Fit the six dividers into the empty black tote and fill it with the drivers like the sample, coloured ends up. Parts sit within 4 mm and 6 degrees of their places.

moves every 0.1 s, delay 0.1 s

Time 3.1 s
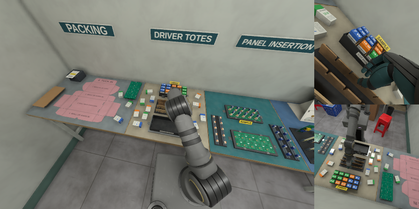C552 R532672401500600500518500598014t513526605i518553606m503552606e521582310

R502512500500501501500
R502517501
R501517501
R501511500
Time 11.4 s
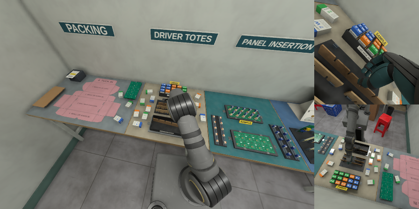C552 R533672391500600500520500598014t512526605i518553605m504553605e522575305

hold
hold
R501499500
hold
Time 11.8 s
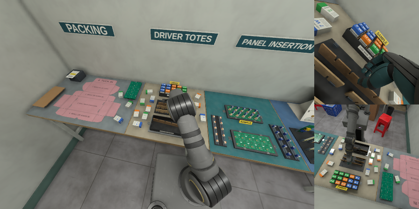C552 R533673392500600500520500598014t512526605i518553605m504553605e522576306

hold
hold
hold
hold
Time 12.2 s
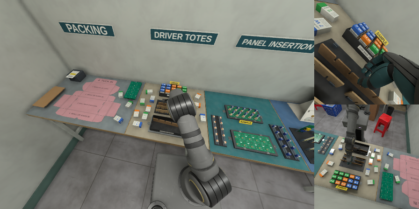C552 R533673392500600500520500598014t512526605i518553605m504553605e522575306

R500506500
R500513500
R501518500
R501517500
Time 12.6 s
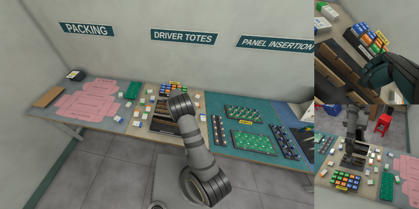C552 R533674392500600500520500598014t512526605i518553605m504553605e522576307

R501511501
R500505500
hold
Rt500503500i500497500m500497500
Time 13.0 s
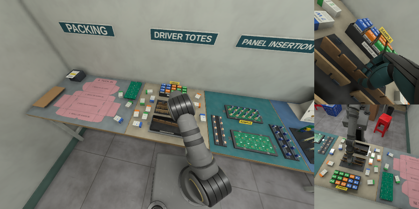C552 R533679392500600500520500598014t512526605i518553605m504553605e523579308

Rt500505500i500495500m500495500
Rt500505500i500495500m500494500
Rt500505500i500495500m500494500
Rt500505500i500495500m500494500
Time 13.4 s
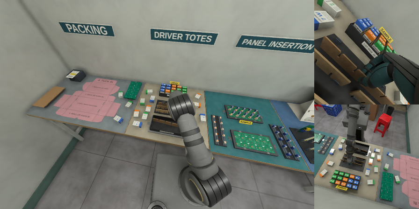C552 R533679392500600500520500598006t513530605i518549605m504548606e523579308

Rt500505500i500495500m500495500
Rt501505499i500496499m500498499
Rt502516493i499491495m500495496
Rt503526486i498485491m500492494
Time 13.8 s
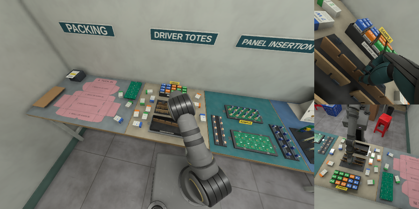C552 R533679392500600500520500598000t513532605i518545606m504544606e523579308

Rt504528484i498483490m500490494
R501498500
R501488500t504527486m502489495
R501477499
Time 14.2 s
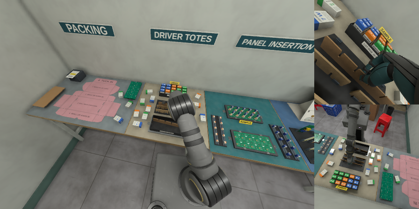C552 R533679392500600500520500598000t512535604i518544605m501544605e523579308

R499466496
R497463489501500500500
R493471472
R490482456501500500500
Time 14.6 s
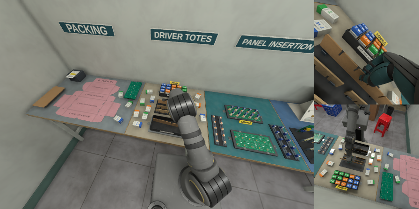C552 R533669390500600500520500598000t513534604i518544604m506544606e522573304

R487493443501500500500
R485498437502500499500
R484500435
R484500435501500499500
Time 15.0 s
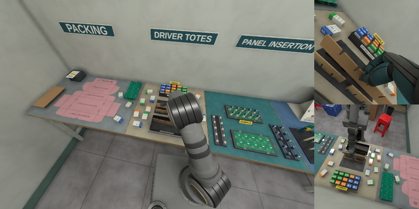C552 R528665373500600502520498598000t513534604i518544604m506544606e520562292

R485501437501500500500
R486502440501500500500
R489505449502500500500e500489472
R492506461e500494481
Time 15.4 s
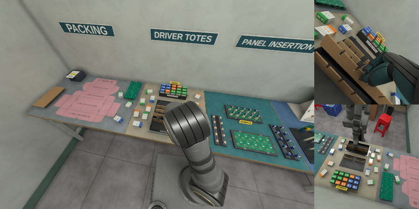C552 R523665351500600505520495598000t513534604i518544604m506544606e517555278

R496505478501500499500e500497491
hold
R500501498i498483492m498489493
hold
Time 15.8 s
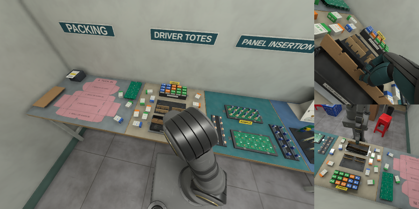C552 R520666341501600507520493598000t513534604i518544604m506544606e517553273

hold
hold
hold
hold
